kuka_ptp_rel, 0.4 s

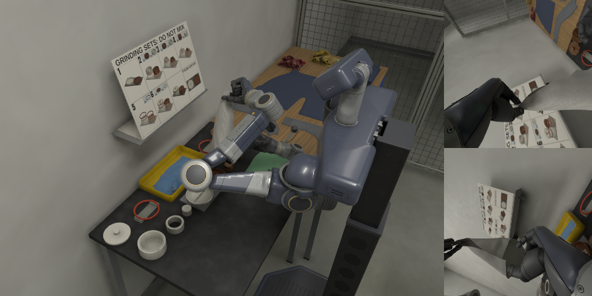R joints 84 -29 -36 106 97 -89 10, 392 -135 243, 18 85 50, 98 -21 0, 27, tips 15 18 124, 15 76 126, 7 44 75, -10 40 66, -21 39 59. L joints 23 99 -50 121 49 -84 -11, 446 -9 495, 93 7 -37, -13 98 -13, 0, tips 13 -40 125, 16 -52 126, 7 -45 63, -10 -43 56, -22 -42 51. Torso joints 604. Base. Camera -92 982 1170, 38 -68 -63, -87 -49 1

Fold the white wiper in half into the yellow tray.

R: PTP_REL {A1 0.02, A2 2.67, A3 -3.24, A4 -2.03, A5 0.98, A6 0.61, A7 1.51}
R: GRIP(18.1)
R: SET_thumb({thumb_x -0.1, thumb_y 4.9, thumb_z 0.0})
R: SET_index({index_x 0.1, index_y -5.2, index_z -0.4})
